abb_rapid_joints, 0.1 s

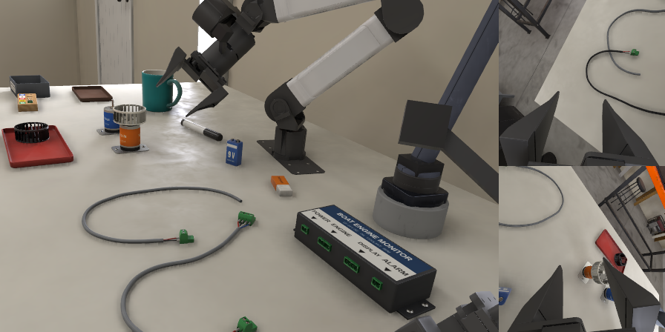R joints -37 -46 154 36 53 81, 291 -302 119, 74 20 -64, 67 -35 66, 70. L joints -38 -23 141 42 53 79, 315 327 109, 58 -30 -75, -79 -43 -44, 75. Camera 443 475 300, -34 -87 -36, -94 33 8
T_ROB_R: MoveAbsJ [-37.0,-45.6,153.5,35.8,52.8,81.1], vmax, fine, tool0;
T_ROB_R: g_MoveTo 70.0;
T_ROB_L: MoveAbsJ [-38.0,-22.7,141.0,41.7,53.4,79.4], vmax, fine, tool0;
T_ROB_L: g_MoveTo 75.0;

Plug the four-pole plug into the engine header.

T_ROB_R: MoveAbsJ [-31.3,-46.3,154.0,35.2,53.4,73.0], vmax, fine, tool0;
T_ROB_R: g_MoveTo 66.3;
